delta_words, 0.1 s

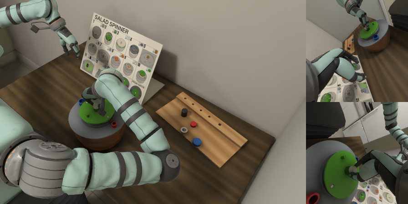R -190 697 623, 10 96 24, -92 0 40, 10, tips 13 24 104, 13 55 105, 5 38 53. L -315 651 854, 0 100 0, -88 0 48, 24, tips 13 -14 104, 13 -64 105, 6 -36 62. Base. Camera 878, 2 74 68, 100 -3 0

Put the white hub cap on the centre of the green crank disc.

R down 4 close 10t501509497i501490497m500500500 L right 0 open 1t500501500i500499500m500500500 B500500500
